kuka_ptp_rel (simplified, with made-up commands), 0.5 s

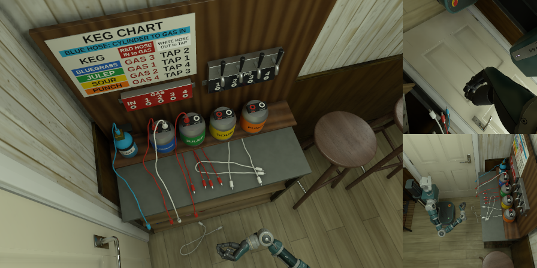R joints 27 53 -34 109 -48 64 4, 446 -43 642, 48 88 -3, -85 45 -27, 0, tips 15 43 124, 24 52 126, 6 52 125, -10 41 60, -21 41 54. Torso joints 335. Base. Camera 400 55 2057, 41 -9 -91, -22 -98 0

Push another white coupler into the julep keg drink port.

PTP_REL {A1 -0.18, A2 -0.01, A3 0.08, A4 0.02, A5 -0.05, A6 0.01, A7 -0.08}
SET_torso({t1 -42.8})
